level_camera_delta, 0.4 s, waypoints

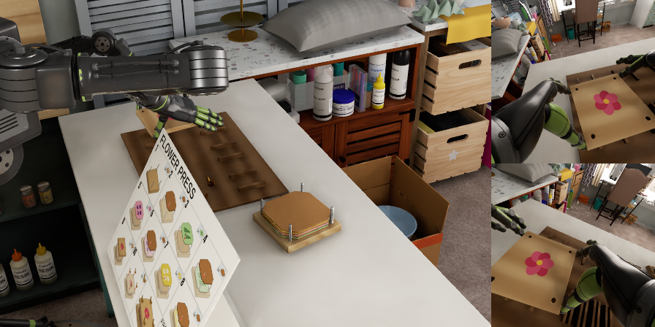R -199 796 1416, -14 94 30, 93 2 36, 96, tips 8 -12 122, 17 107 124, 4 153 102, -18 147 95, -37 122 87. L -263 793 1551, 19 89 -41, -88 -3 -48, 96, tips 8 12 122, 17 -106 124, 4 -131 114, -17 -144 98, -32 -103 103. Base. Camera 870, -2 54 84, 100 4 0

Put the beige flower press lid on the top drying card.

R586485525501483500500t507500501i504499501r500501498l500501498 L572485505500484499500t507501501i504500501m500501501r500500500l500500500 B500500500
